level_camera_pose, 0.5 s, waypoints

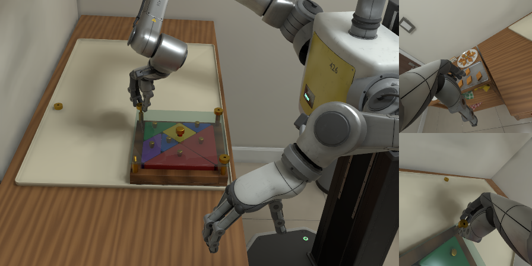R -123 710 1154, -2 100 0, -58 -2 82, 18, tips 16 33 134, 26 68 135, 8 69 135, -12 47 60. L 112 577 556, 0 100 0, 97 0 24, 104, tips 9 10 133, 25 -112 135, 6 -113 135, -11 -113 131. Base. Camera 810, 3 57 82, 100 -6 0
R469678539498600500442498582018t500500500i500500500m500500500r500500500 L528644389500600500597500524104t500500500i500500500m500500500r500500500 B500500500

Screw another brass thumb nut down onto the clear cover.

R469679539498600500442498582003t498514496i499494498m499492497
